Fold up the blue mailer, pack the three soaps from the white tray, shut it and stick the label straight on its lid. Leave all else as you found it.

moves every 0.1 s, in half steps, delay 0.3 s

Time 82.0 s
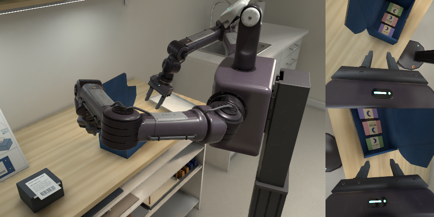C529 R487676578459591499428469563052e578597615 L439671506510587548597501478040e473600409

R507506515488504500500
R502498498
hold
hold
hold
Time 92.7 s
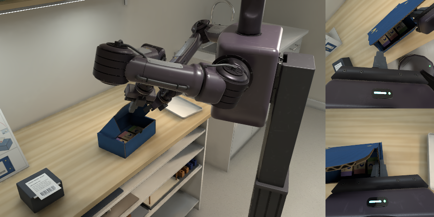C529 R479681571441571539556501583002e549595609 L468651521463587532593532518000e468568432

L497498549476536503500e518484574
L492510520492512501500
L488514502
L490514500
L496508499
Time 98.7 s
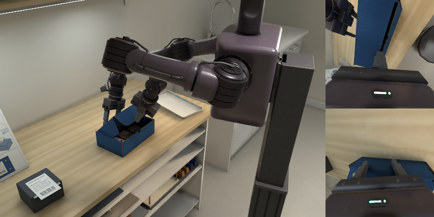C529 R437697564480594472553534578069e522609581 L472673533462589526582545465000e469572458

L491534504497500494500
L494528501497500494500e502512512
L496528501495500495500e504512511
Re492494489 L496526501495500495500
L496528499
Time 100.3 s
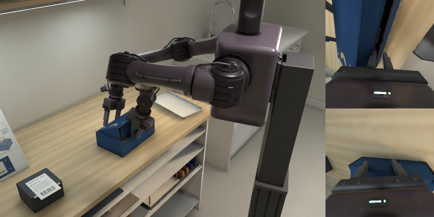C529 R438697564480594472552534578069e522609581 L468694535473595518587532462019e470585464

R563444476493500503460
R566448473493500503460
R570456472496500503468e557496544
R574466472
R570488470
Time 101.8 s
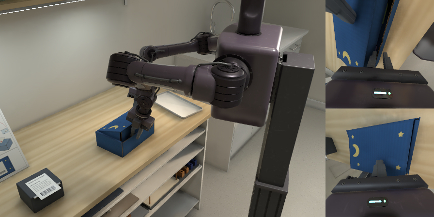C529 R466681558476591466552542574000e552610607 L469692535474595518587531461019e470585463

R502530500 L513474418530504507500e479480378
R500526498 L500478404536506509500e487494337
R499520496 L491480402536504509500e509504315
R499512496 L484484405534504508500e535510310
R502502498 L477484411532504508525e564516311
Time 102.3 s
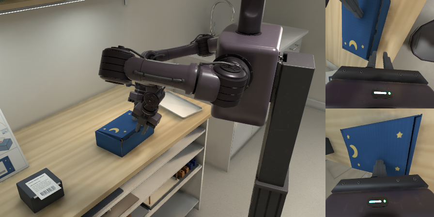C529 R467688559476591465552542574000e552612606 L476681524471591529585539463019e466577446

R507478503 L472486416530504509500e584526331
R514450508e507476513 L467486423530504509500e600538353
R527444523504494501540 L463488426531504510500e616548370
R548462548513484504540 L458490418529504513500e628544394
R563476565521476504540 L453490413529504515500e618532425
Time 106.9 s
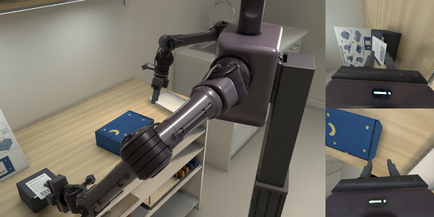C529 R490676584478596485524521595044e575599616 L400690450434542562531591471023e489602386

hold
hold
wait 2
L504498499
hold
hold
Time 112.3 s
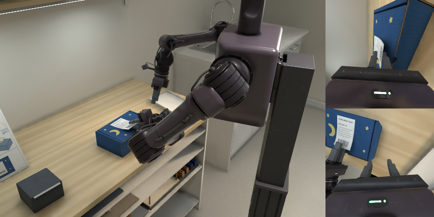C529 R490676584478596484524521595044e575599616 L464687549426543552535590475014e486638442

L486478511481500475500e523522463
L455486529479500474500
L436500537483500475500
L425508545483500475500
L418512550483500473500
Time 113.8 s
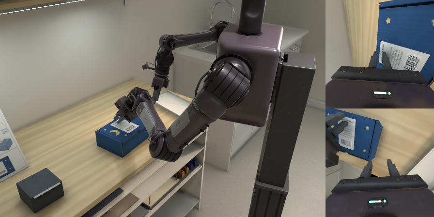C529 R490676584478596485524521595044e575599616 L446689562447577537563564456014e501648455

L559500458
L536512473
L507516493
L498512502
L498502502
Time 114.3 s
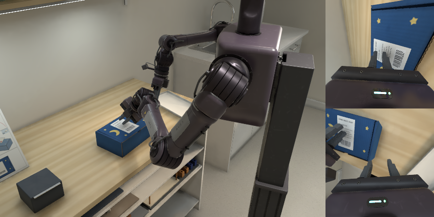C529 R490676584478596484524521595044e575599616 L454688556448577537563564455014e502650448

L498490502
L509482492
L541486470
L559502458
L536514473
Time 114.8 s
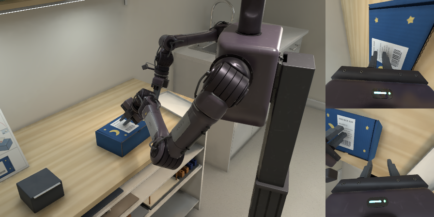C529 R490676584478596484524521595044e575599616 L454688557448577536563564455014e503650448

L507518493
hold
L498500500
L498488500
L500466490
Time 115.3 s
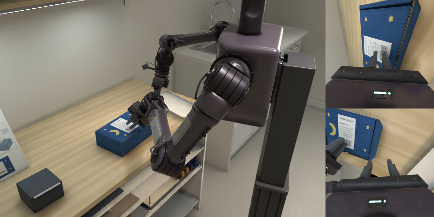C529 R490676584478596485524521595044e575599616 L461689551447577537563564456014e503651441

L511442463
L517436432500500500540
L511448410500500500540
L502464402500500500540
L497472399500500500540
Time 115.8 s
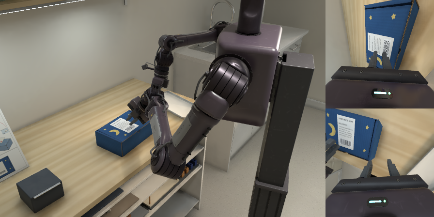C529 R490676584478596484524521595044e575599616 L463680546448577537563564455014e503651438

L495472399500500500540
L497472401500500500533
L498478415
L499488453
L499496486
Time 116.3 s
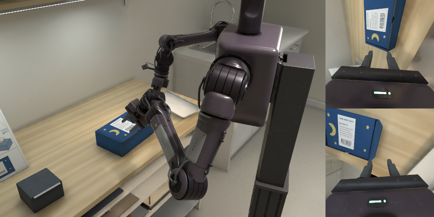C529 R490676584478596484524521595044e575599616 L462671519448577537563564455048e517655418

L498500498
hold
hold
hold
hold
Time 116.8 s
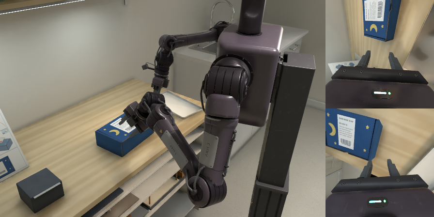C529 R490676584478596484524521595044e575599616 L462669511448577537563563455054e530657415

hold
hold
hold
hold
hold
L501500496
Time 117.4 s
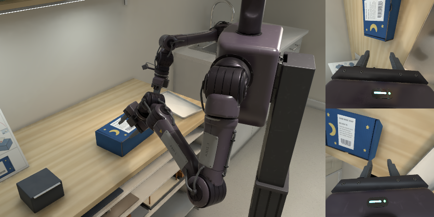C529 R490676584478596484524521595044e575599616 L462669511448577537563564455060e530657415

hold
hold
hold
hold
hold
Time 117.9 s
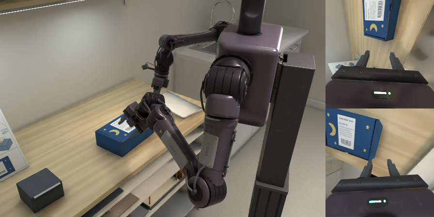C529 R490676584478596484524521595044e575599616 L462669510448577537563564455060e530657415

L502498498
hold
hold
hold
hold
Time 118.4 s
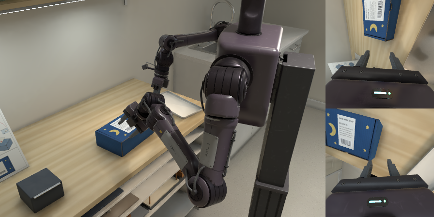C529 R490676584478596484524521595044e575599616 L462669510448577537563564455060e530657415

hold
hold
hold
hold
hold
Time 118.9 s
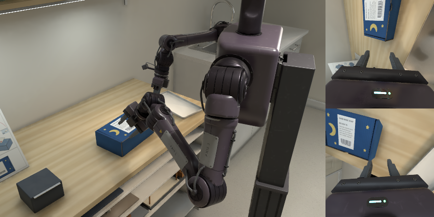C529 R490676584478596484524521595044e575599616 L462669510448577537563564455060e530657415

done
